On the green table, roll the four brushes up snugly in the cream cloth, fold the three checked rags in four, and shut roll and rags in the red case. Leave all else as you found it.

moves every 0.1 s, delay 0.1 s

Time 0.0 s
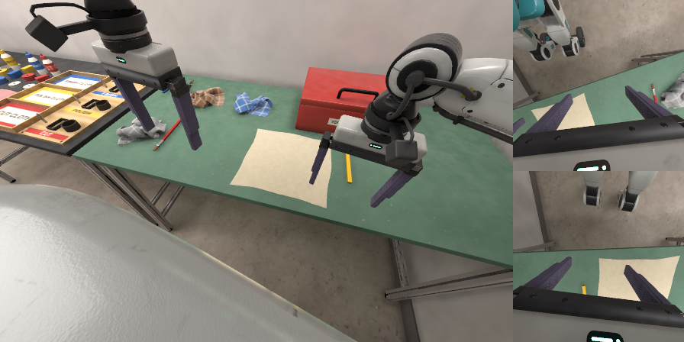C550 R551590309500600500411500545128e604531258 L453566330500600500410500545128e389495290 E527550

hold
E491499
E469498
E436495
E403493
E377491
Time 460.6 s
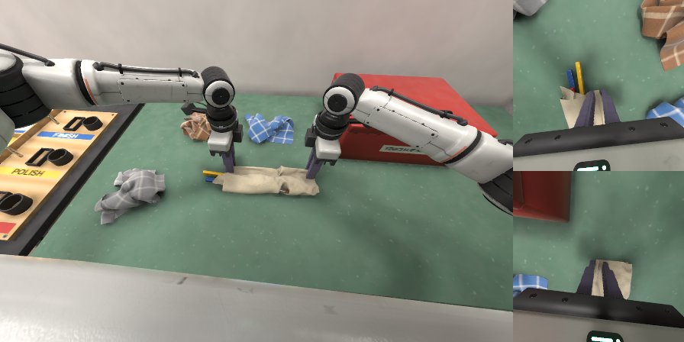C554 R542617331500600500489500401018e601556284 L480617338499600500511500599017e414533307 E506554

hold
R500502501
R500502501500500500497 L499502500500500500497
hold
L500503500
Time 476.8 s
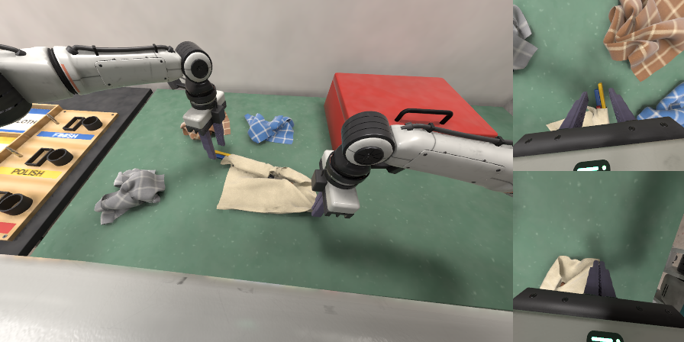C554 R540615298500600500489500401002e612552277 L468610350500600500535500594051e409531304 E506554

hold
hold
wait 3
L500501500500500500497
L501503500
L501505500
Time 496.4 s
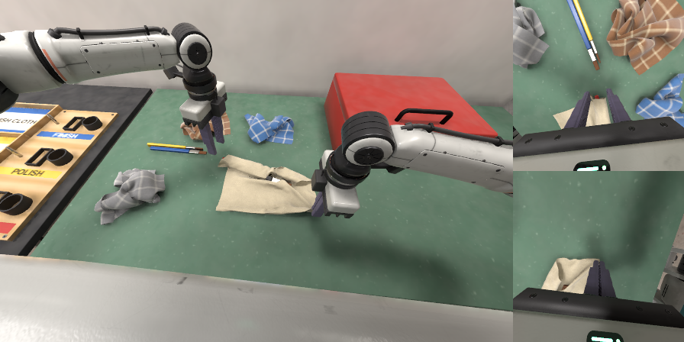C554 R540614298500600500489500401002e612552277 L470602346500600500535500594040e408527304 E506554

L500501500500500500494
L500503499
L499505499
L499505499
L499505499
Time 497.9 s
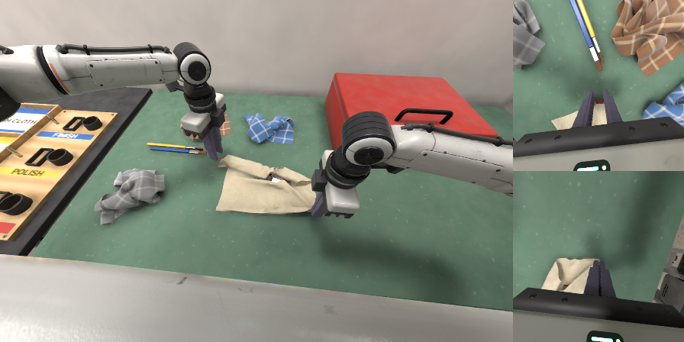C554 R540615298500600500489500401002e612552277 L469610344501600499535500594022e407530303 E506554

L499506498
L499506499
L500506500
L500505500
L500505500
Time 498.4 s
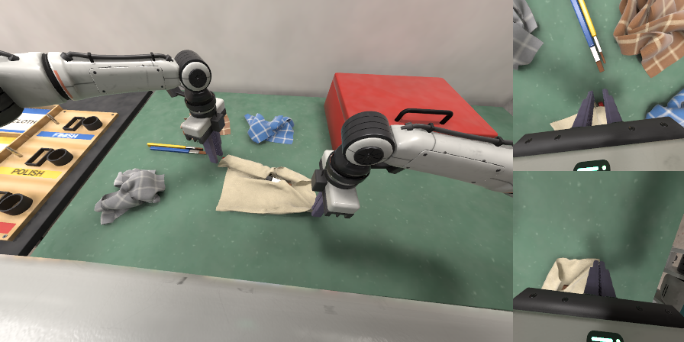C554 R540615298500600500489500401002e612552277 L468613344500600499535501594022e406531303 E506554

L500506500
L500506500
L500505500
L500505500
L500504500
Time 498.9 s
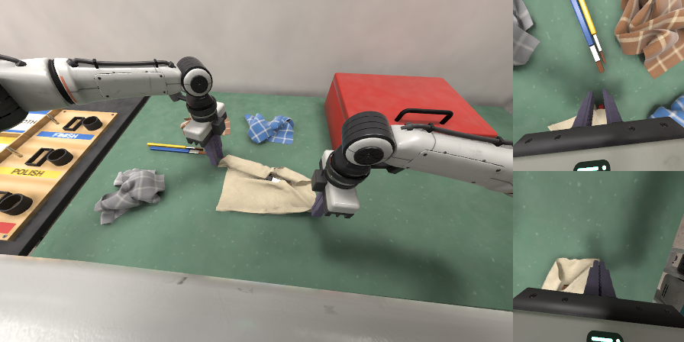C554 R540615298500600500489500401002e612552277 L468616344501600499535500594022e407533303 E506554

L500502500
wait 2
L501500500
L503500499
L504500499
L505500498
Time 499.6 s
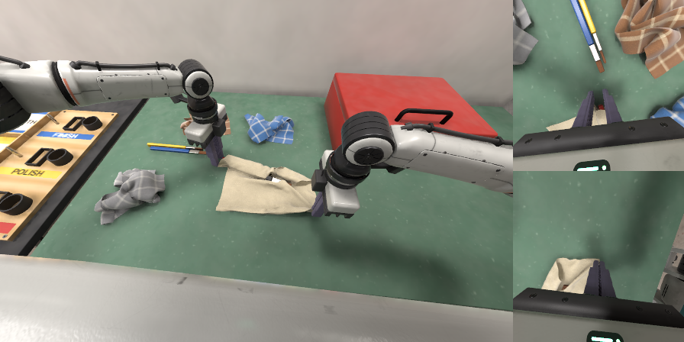C554 R540615298500600500489500401002e612552277 L469617344501600499535500594022e407534304 E506554

L505500498
L506500498501500500500
L505500498
L505500498
L505499498
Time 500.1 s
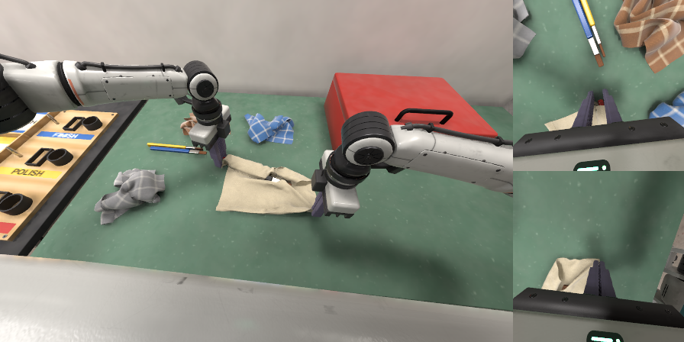C554 R540615298500600500489500401002e612552277 L472617343500600500535500594022e408534304 E506554

L506500498
L506500498
L505500498
L505500498
L505500498
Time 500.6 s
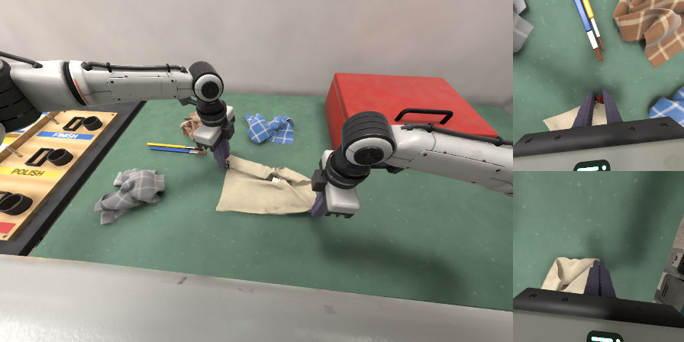C554 R540615298500600500489500401002e612552277 L475616341500600500535500594022e410534305 E506554

L505500498
L505500498
L504500499
hold
hold
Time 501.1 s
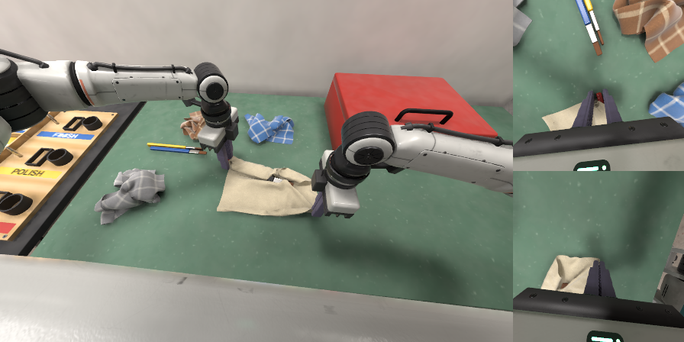C554 R540615298500600500489500401002e612552277 L477616341500600500535500594022e412534306 E506554

hold
L500500500500500500496
L499500501
L498499502500500501493
L498499501500500501504
L499500500500500500494
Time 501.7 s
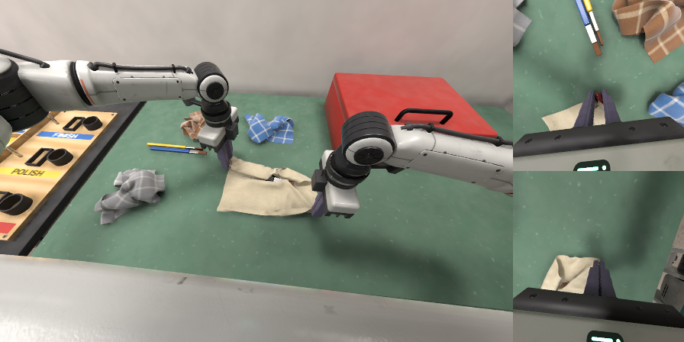C554 R540615298500600500489500401002e612552277 L477616341500600500535500594015e412534306 E506554

hold
hold
L500500500500500500504
L500500500500500500504
hold
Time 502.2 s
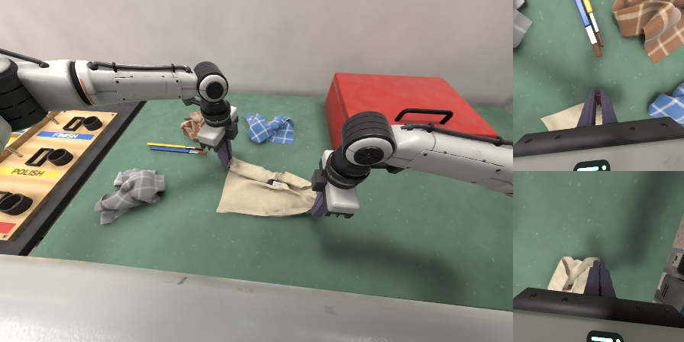C554 R540615298500600500489500401002e612552277 L477616341500600500535500594011e412534306 E506554

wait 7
L499499501
L497499501
L496498502
L495498502
L495498502
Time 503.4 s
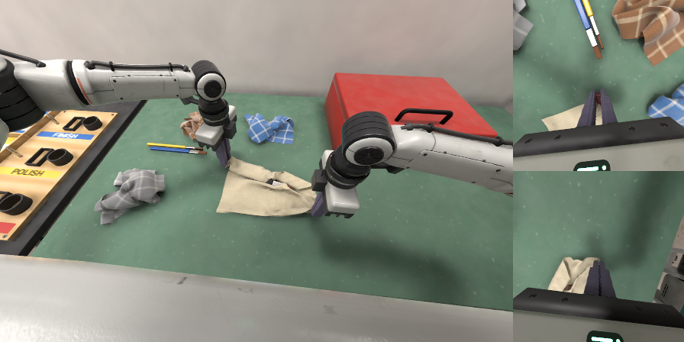C554 R540615298500600500489500401002e612552277 L475616342500600500535500594011e411534305 E506554

L495499502
L495500502e498496499
L494500502
L494500501
L495500500
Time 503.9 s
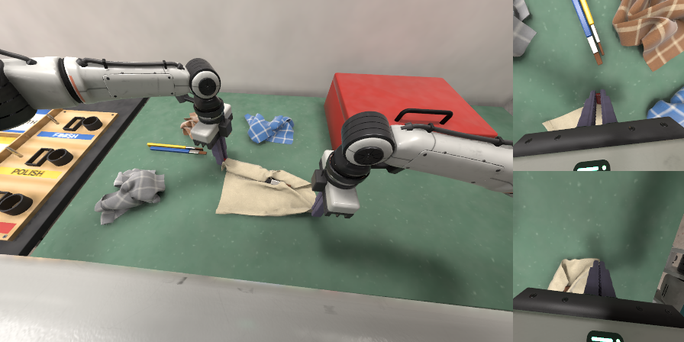C554 R540615298500600500489500401002e612552277 L472615343500600500535500594011e409533305 E506554

L495500501
L494500502
L494500502
L494500501
L495500501
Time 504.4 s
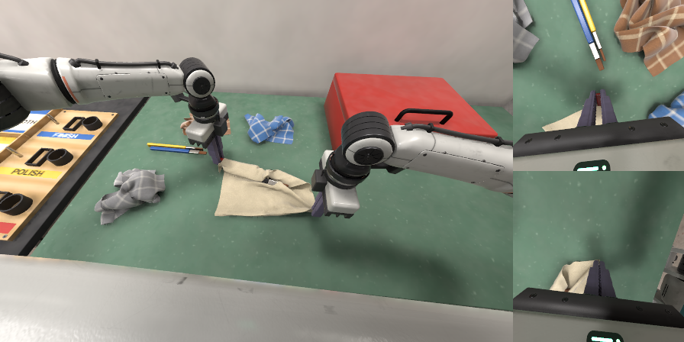C554 R540615298500600500489500401002e612552277 L469615343500600500535500594011e407533304 E506554

L495500501
L494500501
L494500502
L494500502
L495500501
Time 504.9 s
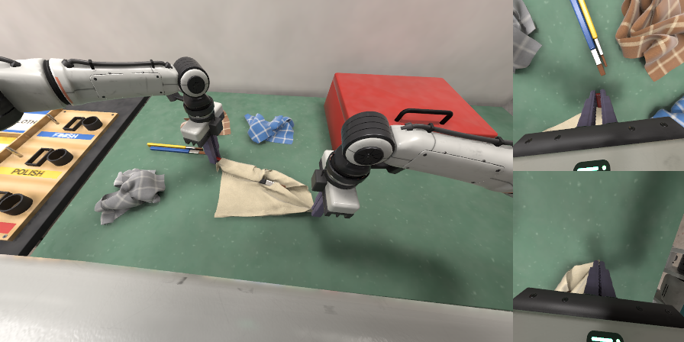C554 R540615298500600500489500401002e612552277 L466615344500600500535500594011e405533303 E506554

L495501501
L495500502
L494500502
L494500501
L494500501
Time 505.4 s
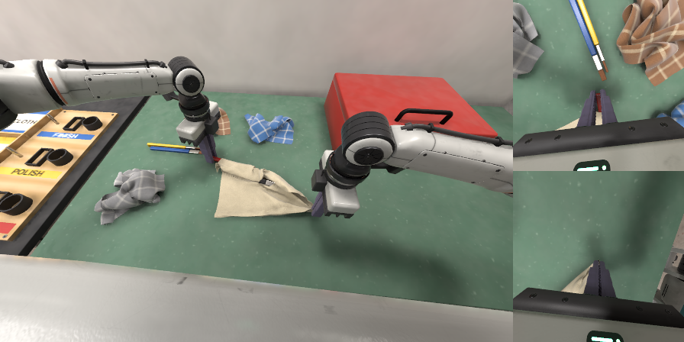C554 R540615298500600500489500401002e612552277 L463615345500600500535500594011e404533302 E506554

L494500502
L495500502
L495500501
L494500501
L494500502
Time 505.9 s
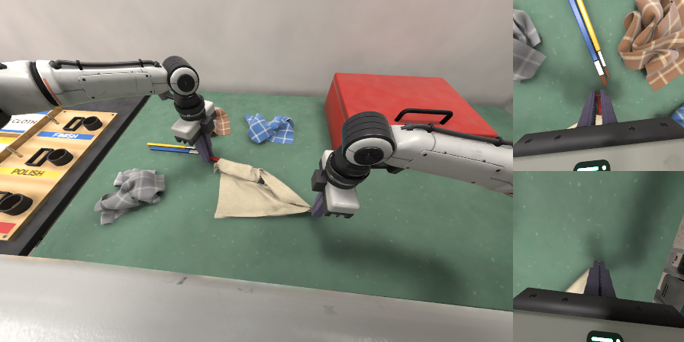C554 R540615298500600500489500401002e612552277 L460615346500600500535500594011e402533301 E506554

L494500502
L494500501
L495500501
L497500501
hold
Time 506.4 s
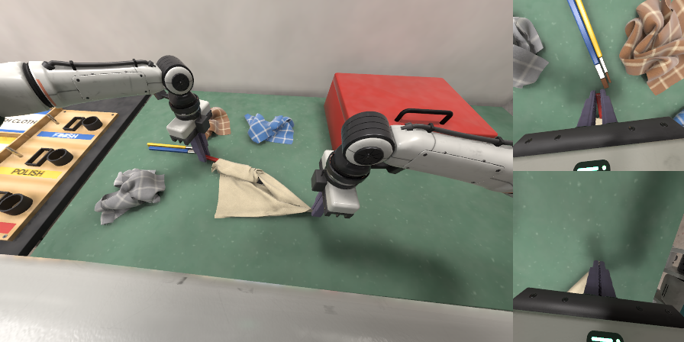C554 R540615298500600500489500401002e612552277 L457616346500600500535500594011e400533300 E506554

hold
hold
hold
hold
R504500507
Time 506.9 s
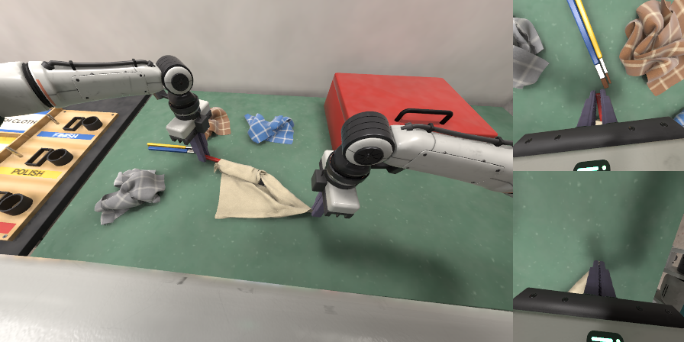C554 R540615298500600500489500401002e612552277 L457616346500600500535500594011e400533300 E506554

R508499515
R510499519
R510499519
R509500518501500500500
R509500518
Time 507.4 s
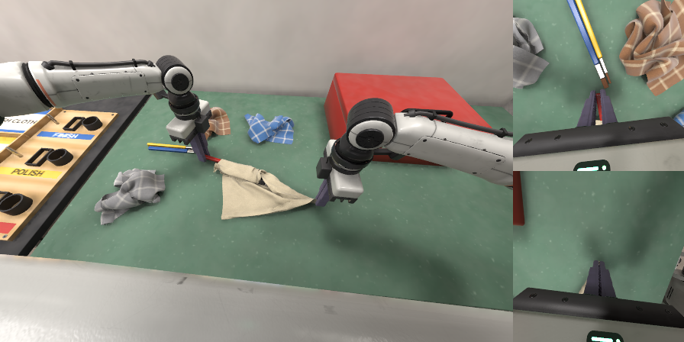C554 R545614306500600499489499401002e613551276 L457616346500600500535500594011e400533300 E506554

R510499518
R509499516
R505500510
hold
hold
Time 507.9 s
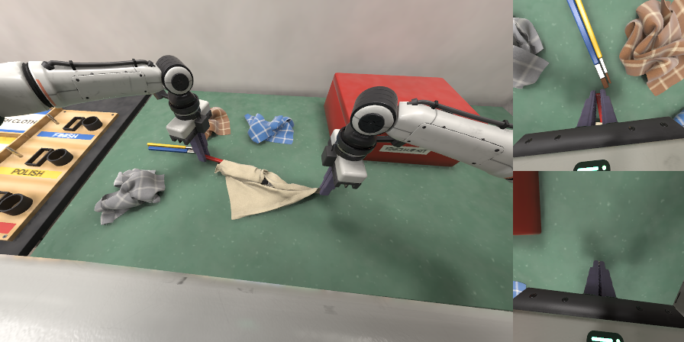C554 R549614314500600500488500401002e613550276 L457616346500600500535500594011e400533300 E506554

hold
hold
R502500500
R504500499
R505500498500500501500
R505500497
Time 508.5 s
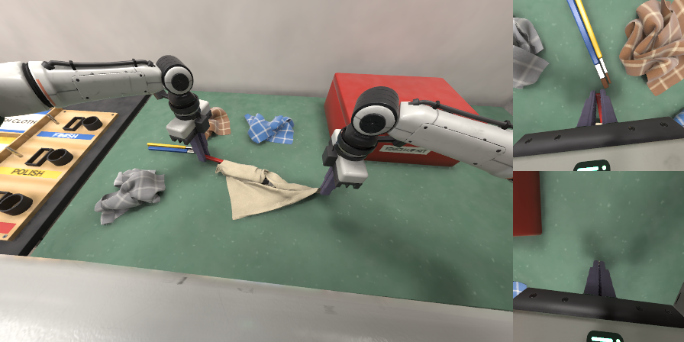C554 R549614314500600500489500401002e614550275 L457616346500600500535500594011e400533300 E506554

R505500498
R505500498
R506500498
R506500498
R505500498
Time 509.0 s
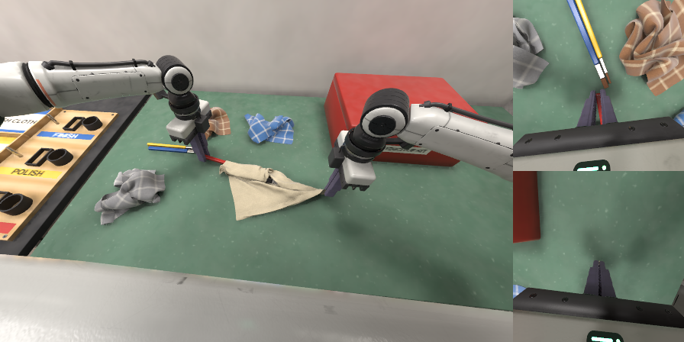C554 R552614312499600500489500401002e617550273 L457616346500600500535500594011e400533300 E506554

R505500498
R505500498
R505500498
R505500498
R505500498
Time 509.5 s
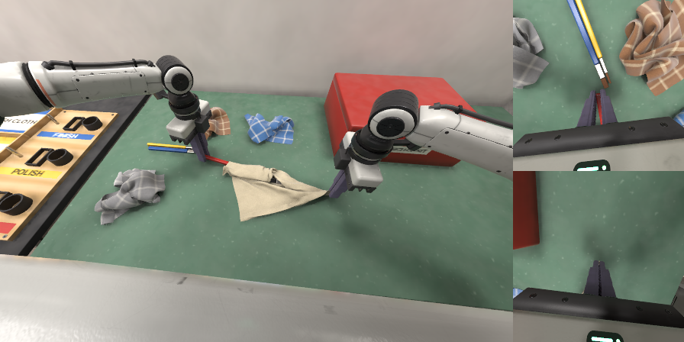C554 R555614311499600500489500401002e619549271 L457616346500600500535500594011e400533300 E506554

R506500498
R506500498
R505500498
R505500498
R505500498
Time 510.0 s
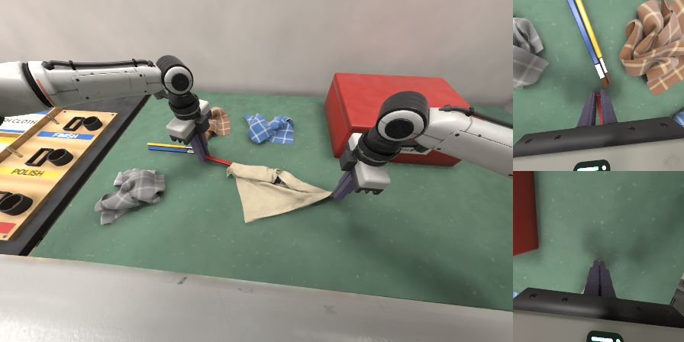C554 R558614310499600500489500401002e621549268 L457616346500600500535500594011e400533300 E506554

R505500498
R505500498
R505500498
R506500498
R506500498
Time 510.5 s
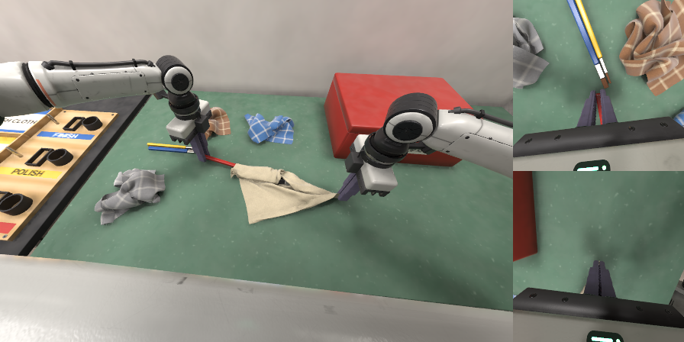C554 R561614309499600500489500401002e623548266 L457616346500600500535500594011e400533300 E506554

R505500498
R505500498
R505500498
R505500498
R504500498
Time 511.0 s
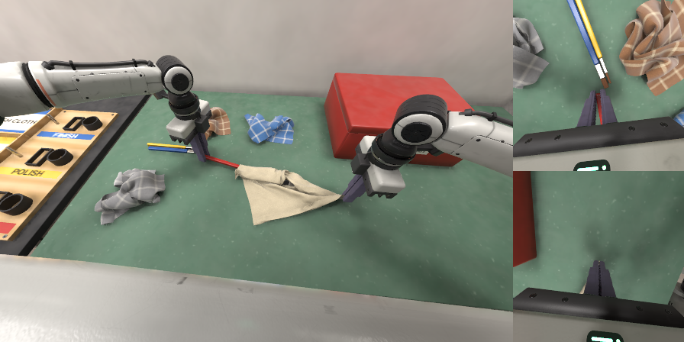C554 R564614308499600500489500401002e624548263 L457616346500600500535500594011e400533300 E506554

hold
R501500500
hold
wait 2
L493496500500499500500
L485493499500498500500
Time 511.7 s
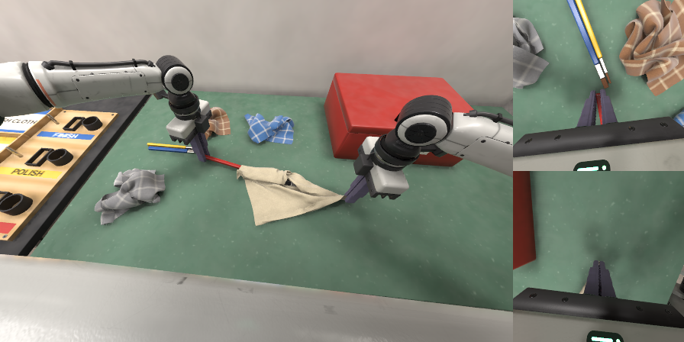C554 R565614308499600500489500401002e625548262 L457616346500600500535500594011e400533300 E506554

L481493499499498500500
L480494499499498500500e490494493
Re500496501 L478495500500497500500
L476496501500496500500
L473498502500496500500
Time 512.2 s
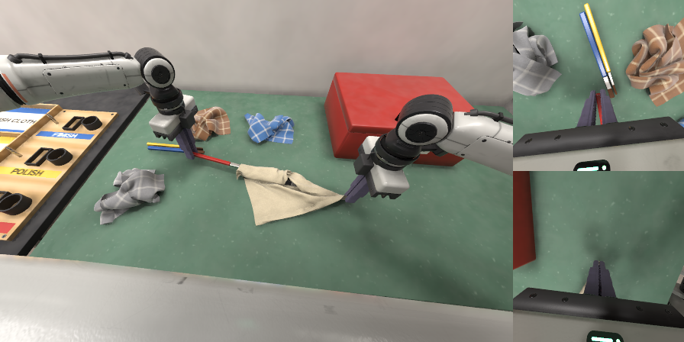C555 R565614308499600500489500401002e625547262 L447612346500600500531500595011e393531295 E506554

L472499503500496501500
L472499503500496501500
L472499503500496500500
L473499502500496500500
L474499502500496500500
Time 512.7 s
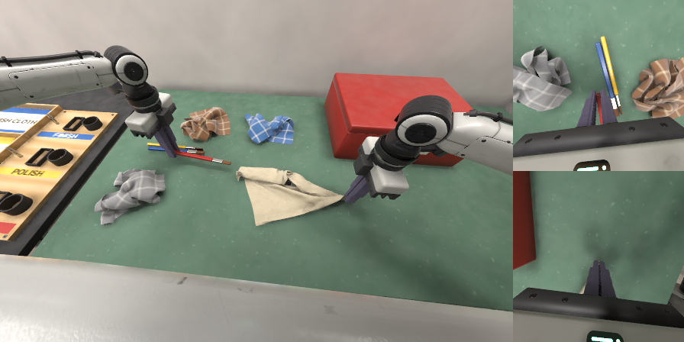C554 R565614308499600500489500401002e625547262 L432611347500600500523500597011e386531289 E506554

L475500503500496500500
L477502502500496500500
L478502502500497501500
L479502502500496501500
L482503501500496500500
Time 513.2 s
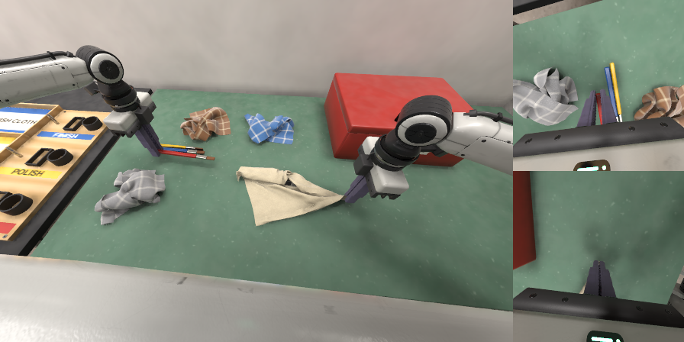C554 R565614308499600500489500401002e625547262 L419612349500600500516501599011e382532284 E506554

L484504501500497500500
L487505501500498500500
L491506501e499499498
L495508501e499499498
L497507501
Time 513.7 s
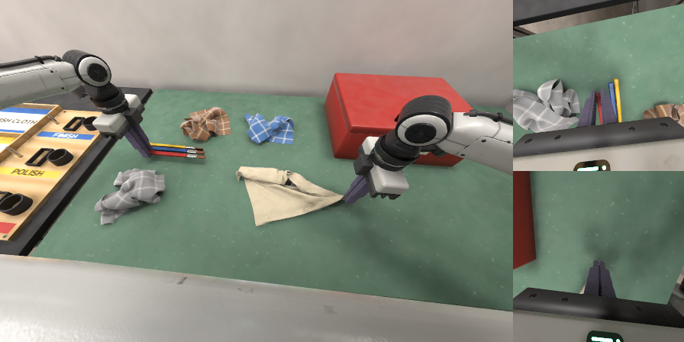C554 R565614308499600500489500401002e625547262 L411614349500600499511501599011e380533282 E506554

L499505500
hold
L500500500
hold
L500500500500500500509
hold
L500499499501500500510
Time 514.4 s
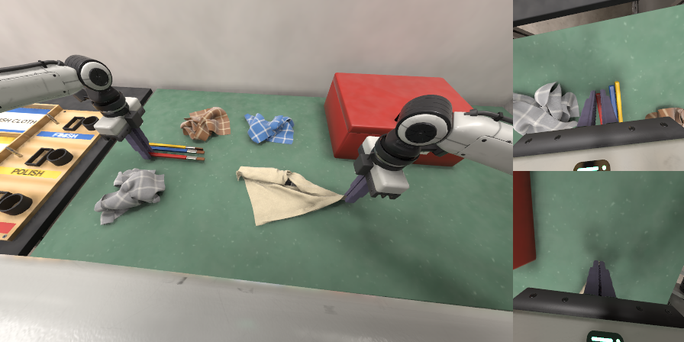C554 R565614308499600500489500401002e625547262 L410616349500600499511501599011e380533282 E506554

L500497499
L500494500
L501490500
L503485499
L507483498
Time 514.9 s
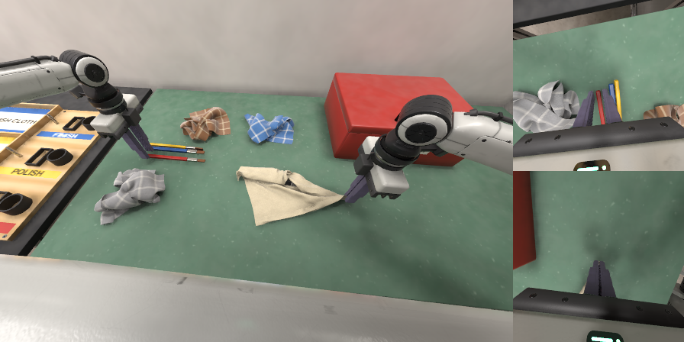C554 R565614308499600500489500401002e625547262 L410613349500600500511500599021e379532282 E506554

L512483497500500500503
L521486496500500499500
L528490494499500499504
L535494493499500499500e508495509
L540496492500500499503e510494511
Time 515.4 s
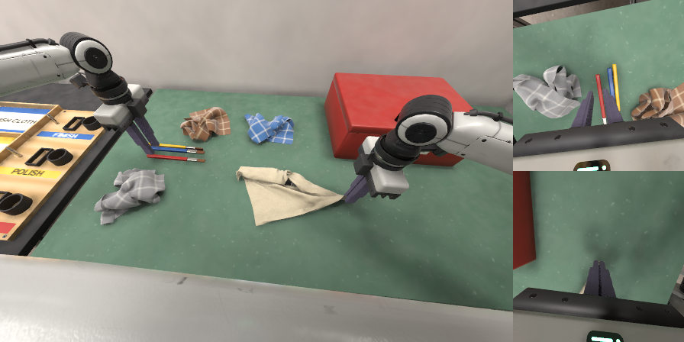C554 R565614308499600500489500401002e625547262 L421605347501600500511500599025e380530283 E506554

L541497491500500498500e511497512
L541497491e512497512
L541497491
L541496491500500499504
L541496491499500498500
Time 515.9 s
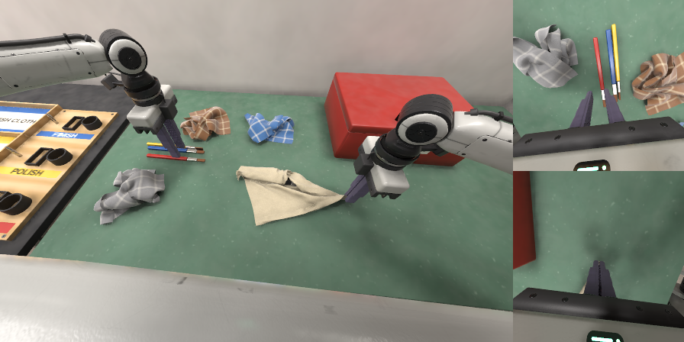C554 R565614308499600500489500401002e625547262 L444603342502600500511499599031e387528289 E506554

L541497491499500498500
L541497491
L541496491500500498503e522495515
L541496491
L541496491
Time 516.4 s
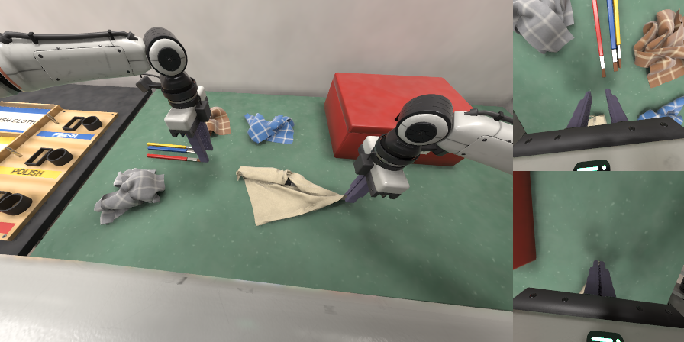C554 R565614308499600500489500401002e625547262 L466601337505600500511500599034e397527298 E506554

L541497491500500498500
L538497492
L523498495
L508499499500500499503
L500500500
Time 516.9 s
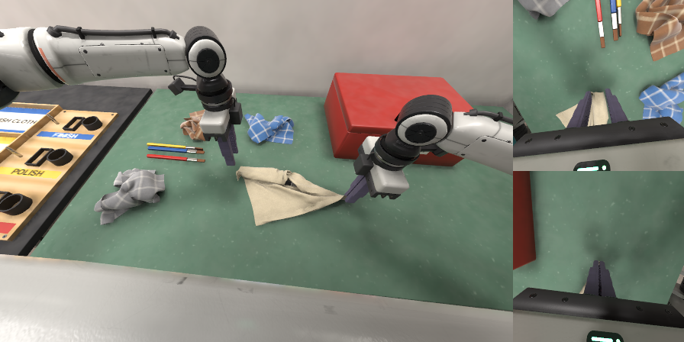C554 R565614308499600500489500401002e625547262 L483600333506600500511500599034e410526304 E506554

hold
hold
hold
L501501500
L501503498500500501500
L502504497
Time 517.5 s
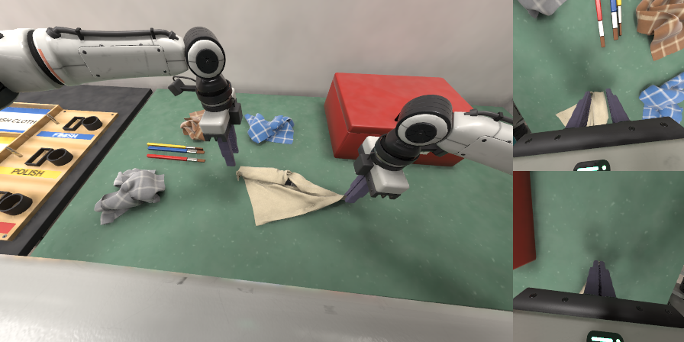C554 R565614308499600500489500401002e625547262 L484600333507600500511499599037e410526304 E506554

L502504497500500501500e506496502
L502504498500500502500e506496502
L502503497500500501497
L502504497500500501500
L502504497
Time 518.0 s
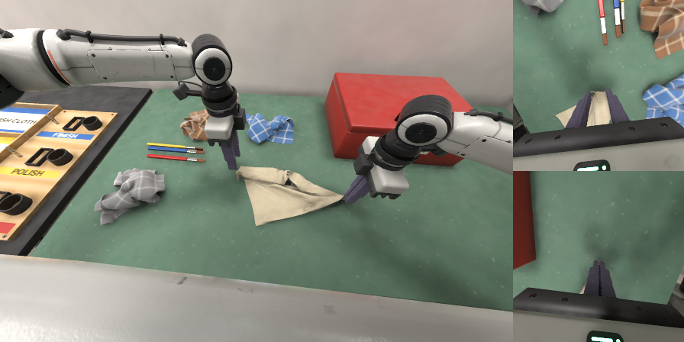C554 R565614308499600500489500401002e625547262 L485602331505600500511500599037e412526305 E506554

L502504497500500501500
L502504497500501501500
L502504497500501502500
L502504497
L503504497
